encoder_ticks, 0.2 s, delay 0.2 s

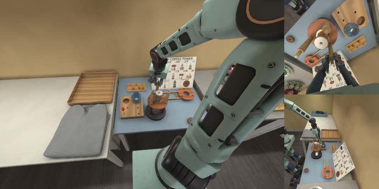R joints 43 15 52 122 -37 37 56, 493 -17 281, 31 -14 -94, 38 92 -1, 19. Torso joints 350. Base. Camera -3 129 762, 64 -5 -76, -8 -100 0
2540,2218,2638,3439,1622,2464,2689,19,350,0,0,2048

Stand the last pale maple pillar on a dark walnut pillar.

2539,2219,2636,3440,1620,2462,2692,60,350,0,0,2048
